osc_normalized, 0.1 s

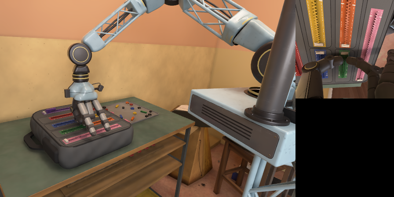R 452 521 818, -9 -3 -100, -93 -37 9, 7, tips 0 -16 158, 30 123 158, 0 14 161, -30 122 159. Base. Camera -307 629 1184, 85 -44 -30, -43 -90 9

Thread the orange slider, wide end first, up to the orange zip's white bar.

[0.036, -0.028, 0.061, 0.000, 0.000, -0.049, 0.84, 0.000, 0.000, 0.000, 0.000, 0.000, 0.000, 0.000, 0.000, 0.000, 0.000, 0.000, 0.000, 0.000, 0.000, 0.000]
